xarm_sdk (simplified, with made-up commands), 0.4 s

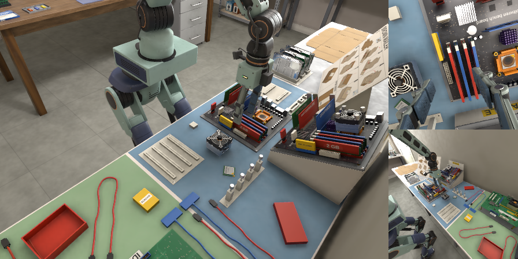R 465 -7 100, 1 -1 -100, 0 100 -1, 67. Base. Camera 771 -612 630, -47 55 -69, 73 68 5
arm.set_servo_cartesian([465.4, -6.7, 100.1, -179.7, 0.4, -180.0])
arm.set_gripper_position(412)
base.move(0.0, 0.0, 0.0)

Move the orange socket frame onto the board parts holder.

arm.set_servo_cartesian([476.6, 86.8, 93.1, -179.9, 0.4, -180.0])
base.move(0.0, 0.2, 0.0)
